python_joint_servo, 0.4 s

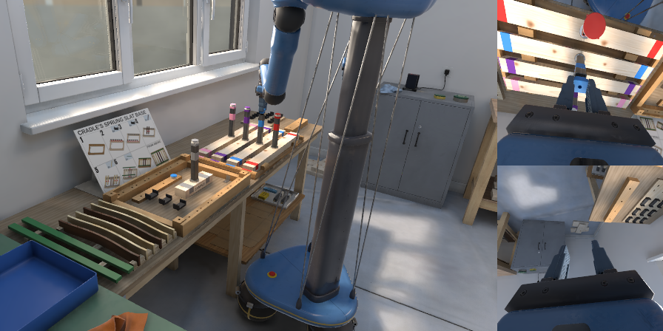R joints 40 1 140 0 -106 1, 387 -473 402, 44 -38 -81, 65 76 0, 44. L joints -27 20 89 0 -109 59, 500 0 238, 0 1 -100, -53 85 0, 25. Torso joints 830. Base. Camera -1101 1129 790, 76 -51 -41, -53 -85 7
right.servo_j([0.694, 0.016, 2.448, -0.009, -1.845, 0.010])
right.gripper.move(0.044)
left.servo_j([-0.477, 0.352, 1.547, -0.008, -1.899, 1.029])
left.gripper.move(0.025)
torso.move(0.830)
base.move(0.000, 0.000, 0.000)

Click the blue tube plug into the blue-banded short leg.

left.servo_j([-0.479, 0.340, 1.504, -0.007, -1.844, 1.038])
left.gripper.move(0.000)
